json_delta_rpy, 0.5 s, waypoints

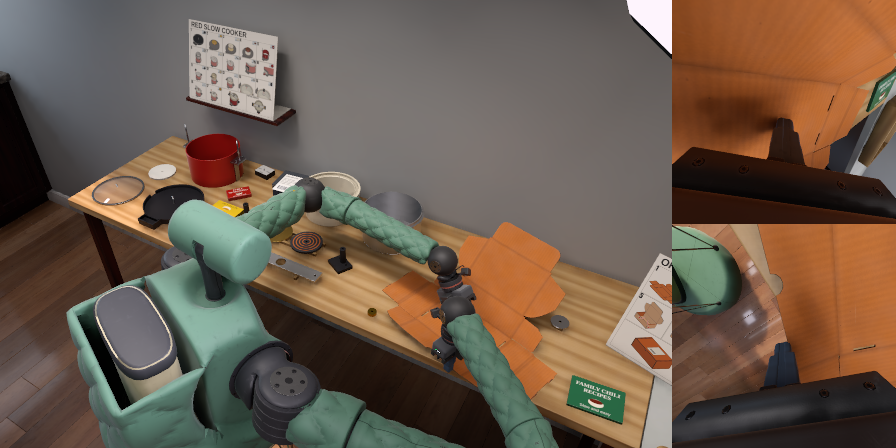R 575 -248 31, -1 0 -100, 100 6 -1, 0. L 741 -161 16, 3 -58 -81, 2 -81 58, 0. Base. Camera -214 -872 1289, 45 65 -62, 81 -58 -2

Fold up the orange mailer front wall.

{"right": {"position": {"x": 29.0, "y": 3.1, "z": 36.1}, "rotation": {"roll": 0.1, "pitch": -0.7, "yaw": -7.0}}, "left": {"position": {"x": -2.6, "y": -1.4, "z": -9.9}, "rotation": {"roll": 0.6, "pitch": 0.7, "yaw": -0.2}}, "base": {"forward": 0.2, "left": -0.1, "turn_left": 0.0}}
